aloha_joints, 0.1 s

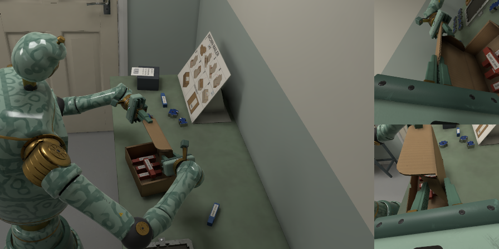R joints 56 44 -58 93 136 -65 -51, 499 -91 160, 2 90 -43, 100 -1 2, 32. L joints 23 27 -17 106 122 -66 -123, 476 76 206, 24 -97 -4, -19 -1 -98, 2. Torso joints 335. Base. Camera 18 -1159 1245, 35 70 -62, 92 -40 8
[0.399, 0.478, -0.300, 1.858, 2.134, -1.146, -2.154, 0.02, 0.986, 0.776, -1.004, 1.621, 2.378, -1.133, -0.886, 0.29, 0.335, 0.000, 0.000, 0.000]

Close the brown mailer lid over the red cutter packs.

[0.451, 0.536, -0.356, 1.871, 2.137, -1.119, -1.935, 0.00, 1.009, 0.740, -1.014, 1.606, 2.354, -1.123, -0.859, 0.15, 0.335, 0.000, 0.000, 0.000]
